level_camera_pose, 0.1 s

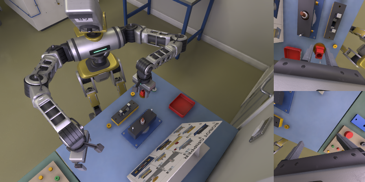R -212 772 227, 0 100 0, -1 0 -100, 110. L 36 792 550, 0 100 -1, -73 1 69, 39. Base. Camera 965, 0 81 58, 100 0 0
R447693307500600500499500400110 L509698388500600499427501569039 B500500500

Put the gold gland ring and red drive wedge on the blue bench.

L509706398500600500427500569032
